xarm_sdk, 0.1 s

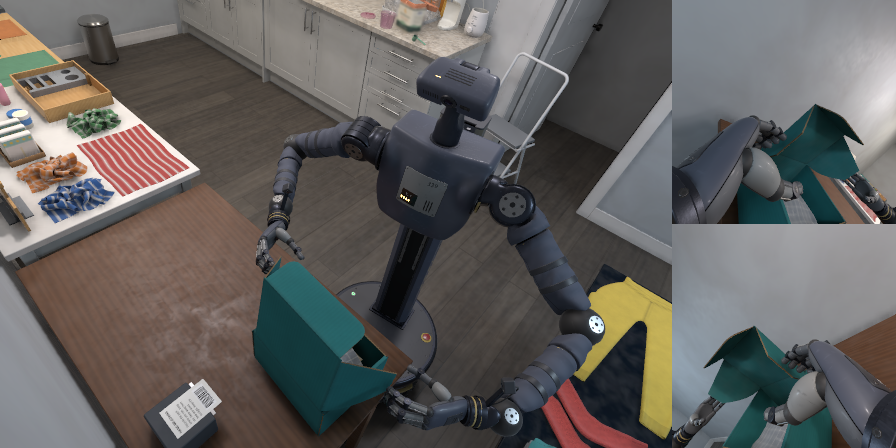R 459 -199 236, 35 93 -9, 92 -33 20, 72, tips 15 4 125, 21 91 126, 4 91 125, -13 91 121, -27 91 108. L 565 200 235, -15 -99 -8, -97 16 -20, 70, tips 15 -6 125, 21 -90 126, 4 -92 125, -12 -92 122, -28 -92 108. Base. Camera 993 201 1057, -63 -32 -71, -55 83 11
right.set_servo_cartesian([459.0, -198.9, 235.5, 115.2, -77.4, 134.6])
right.set_gripper_position(636)
right.move_thumb(15.1, 3.9, 125.0)
right.move_index(20.7, 90.8, 125.9)
right.move_middle(4.0, 90.7, 125.4)
right.move_ring(-12.8, 90.7, 121.2)
right.move_little(-27.2, 91.2, 108.0)
left.set_servo_cartesian([564.8, 199.8, 234.5, -112.0, -77.4, -167.0])
left.set_gripper_position(617)
left.move_thumb(14.7, -6.5, 124.8)
left.move_index(20.6, -90.0, 125.9)
left.move_middle(4.1, -92.4, 125.4)
left.move_ring(-12.0, -91.7, 122.0)
left.move_little(-27.7, -92.4, 107.7)
base.move(0.0, 0.0, 0.0)

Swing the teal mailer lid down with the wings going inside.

right.set_servo_cartesian([462.6, -216.2, 242.0, 109.5, -75.3, 144.7])
right.set_gripper_position(641)
right.move_thumb(15.3, 3.4, 125.0)
right.move_index(20.7, 91.1, 125.9)
right.move_middle(4.0, 90.4, 125.4)
right.move_ring(-12.7, 90.9, 121.2)
right.move_little(-27.2, 90.6, 108.1)
left.set_servo_cartesian([575.4, 212.0, 241.1, -108.5, -75.5, -175.5])
left.set_gripper_position(652)
left.move_thumb(14.8, -2.6, 124.1)
left.move_index(20.6, -91.0, 125.8)
left.move_middle(4.1, -90.9, 125.4)
left.move_ring(-12.0, -91.5, 122.0)
left.move_little(-27.8, -93.0, 108.0)
